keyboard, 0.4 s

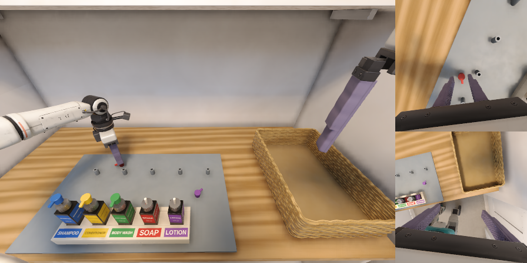R 277 170 169, 0 100 0, 94 0 -34, 128. L -350 504 470, 0 100 -1, 55 -1 -83, 42. Base. Head 20 37. Camera 562, 0 60 80, 100 0 0

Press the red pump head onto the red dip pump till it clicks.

L> f16 s1
